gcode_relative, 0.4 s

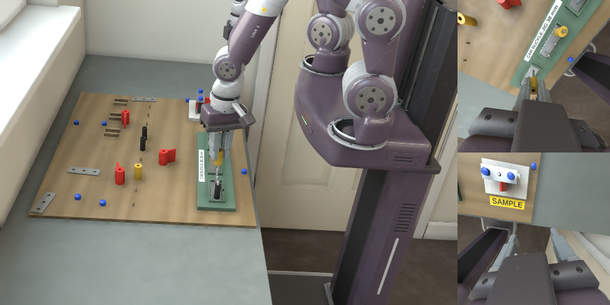R 288 -367 145, 0 1 -100, 34 -94 -1, 68. L 352 128 114, 0 -1 -100, -94 -35 0, 17. Base. Camera 448 1184 759, -9 -85 -52, -99 5 11

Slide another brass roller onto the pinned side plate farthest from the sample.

T2 G91 G1 X-0.4 Y1.5 Z-4.4 A0.0 B0.1 C0.5 S0.4
